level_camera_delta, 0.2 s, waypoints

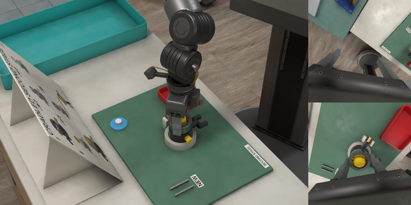R 38 947 884, 0 100 0, 29 0 96, 59. L 384 785 680, 0 100 0, -80 0 59, 110. Camera 1024, -2 70 71, 100 3 0

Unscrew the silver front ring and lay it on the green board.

R500499500500481500490 L500500500500500500500
